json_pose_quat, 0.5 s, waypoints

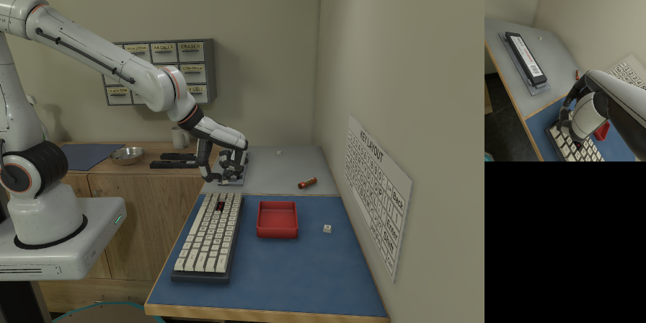R 520 58 58, 0 0 -100, 90 43 0, 1, tips 25 50 155, 26 80 157, 9 64 89, -15 61 80, -31 59 72. Base. Camera 594 -689 412, -3 93 -37, 100 2 -4
{"arm": {"position": [0.520, 0.058, 0.058], "rotation": [0.001, 0.533, 0.846, -0.001], "gripper": 0.001, "thumb": [0.025, 0.050, 0.155], "index": [0.026, 0.080, 0.157], "middle": [0.009, 0.064, 0.089], "ring": [-0.015, 0.061, 0.080], "little": [-0.031, 0.059, 0.072]}, "base": [0.000, 0.000, 0.000]}

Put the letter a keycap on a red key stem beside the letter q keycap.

{"arm": {"position": [0.518, 0.032, 0.057], "rotation": [0.000, 0.333, 0.943, -0.001], "gripper": 0.000, "thumb": [0.025, 0.057, 0.152], "index": [0.027, 0.073, 0.154], "middle": [0.009, 0.063, 0.090], "little": [-0.030, 0.059, 0.073]}}
